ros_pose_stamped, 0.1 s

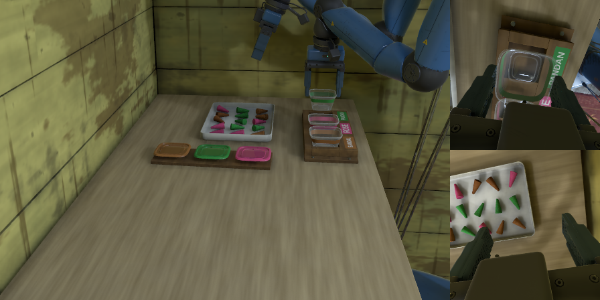R 535 -216 182, 34 0 -94, 0 -100 0, 94. L 352 -115 97, 0 -10 -99, -100 0 0, 73. Base. Camera 444 1363 520, 11 -92 -38, -99 -12 -1
right_pose: {position: {x: 0.5352, y: -0.2157, z: 0.1816}, orientation: {x: -0.985, y: -0.002, z: -0.175, w: 0.001}}
right_gripper: {position: 0.0940}
left_pose: {position: {x: 0.3521, y: -0.1153, z: 0.0967}, orientation: {x: 0.707, y: -0.705, z: 0.038, w: 0.036}}
left_gripper: {position: 0.0728}
base: {forward: 0.0000, left: 0.0000, turn_left: 0.000}

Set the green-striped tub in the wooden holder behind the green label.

right_pose: {position: {x: 0.5352, y: -0.2155, z: 0.1812}, orientation: {x: -0.985, y: -0.002, z: -0.175, w: 0.001}}
left_pose: {position: {x: 0.3522, y: -0.1153, z: 0.0775}, orientation: {x: 0.707, y: -0.705, z: 0.038, w: 0.036}}
left_gripper: {position: 0.0702}
base: {forward: 0.0001, left: -0.0001, turn_left: 0.000}
